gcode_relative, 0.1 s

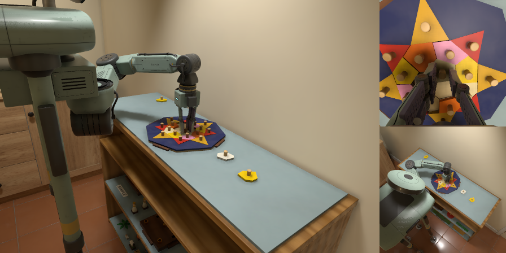R 571 11 50, 0 0 -100, -100 9 0, 22. Base. Camera 71 -745 457, 52 75 -41, 84 -55 5

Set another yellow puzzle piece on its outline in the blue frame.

G91 G1 X1.2 Y4.1 Z9.1 A0.0 B0.0 C0.2 S21.7
